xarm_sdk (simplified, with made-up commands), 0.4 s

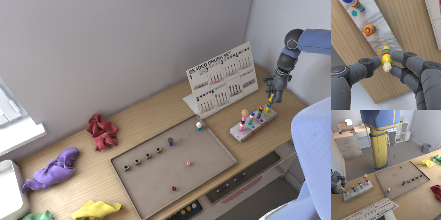R 528 -740 160, 1 1 -100, 78 -63 0, 15, tips 0 -20 175, 15 17 177, -15 17 176. Base. Camera 133 215 1258, 50 -36 -79, -64 -77 -6
arm.set_servo_cartesian([528.3, -739.9, 159.5, 179.7, -0.6, 51.0])
arm.set_gripper_position(81)
arm.move_thumb(0.0, -19.7, 175.3)
arm.move_index(15.2, 17.3, 176.9)
arm.move_middle(-15.2, 17.3, 176.2)
base.move(0.0, 0.0, 0.0)

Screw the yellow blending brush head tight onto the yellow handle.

arm.set_servo_cartesian([528.6, -741.3, 159.6, 179.5, -0.4, 94.4])
arm.set_gripper_position(110)
arm.move_thumb(0.0, -21.4, 176.2)
arm.move_index(15.2, 20.0, 177.9)
arm.move_middle(-15.2, 20.5, 177.3)
base.move(-0.1, 0.0, 0.0)
